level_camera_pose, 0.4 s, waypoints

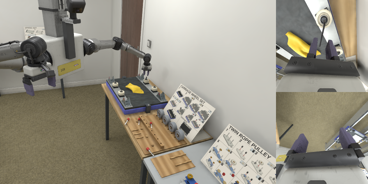R -387 390 737, 0 100 0, -49 0 -87, 94. L 135 737 1829, 2 100 8, 97 0 -25, 27. Base. Camera 932, 3 46 89, 100 -7 0
R403597434500600500451500413094 L534684707502600508597500475027 B500500500

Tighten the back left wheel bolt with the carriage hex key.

L534685704502600509597500478027 B476518485
